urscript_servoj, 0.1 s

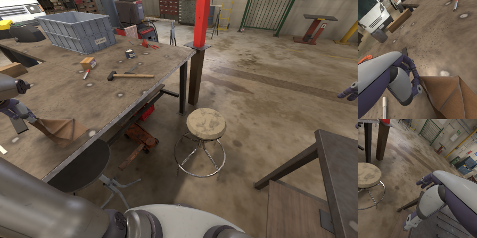R joints -14 -14 96 -40 71 33, 353 -402 279, 0 0 -100, 93 -37 0, 106, tips 16 -12 136, 28 115 137, 5 116 138, -18 116 134. L joints 42 7 92 -35 41 42, 324 687 84, 0 -12 -99, -40 -91 11, 0, tips 17 -42 113, 23 -54 114, 6 -32 82, -11 -29 72. Camera 48 11 503, 67 10 -74, 15 -99 0
servoj([-0.2440, -0.2469, 1.6793, -0.6937, 1.2357, 0.5845]) # right
rq_move(0) # right
set_thumb([0.016, -0.012, 0.136]) # right
set_index([0.028, 0.115, 0.137]) # right
set_middle([0.005, 0.116, 0.138]) # right
set_ring([-0.018, 0.116, 0.134]) # right
servoj([0.7259, 0.1159, 1.6135, -0.6144, 0.7162, 0.7276]) # left
rq_move(255) # left
set_thumb([0.017, -0.042, 0.113]) # left
set_index([0.023, -0.054, 0.114]) # left
set_middle([0.006, -0.032, 0.082]) # left
set_ring([-0.011, -0.029, 0.072]) # left

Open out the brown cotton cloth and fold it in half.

servoj([0.7327, 0.2182, 1.4916, -0.6764, 0.7983, 0.8677]) # left
set_thumb([0.018, -0.046, 0.111]) # left
set_index([0.023, -0.051, 0.112]) # left
set_middle([0.005, -0.032, 0.083]) # left
set_ring([-0.011, -0.028, 0.072]) # left
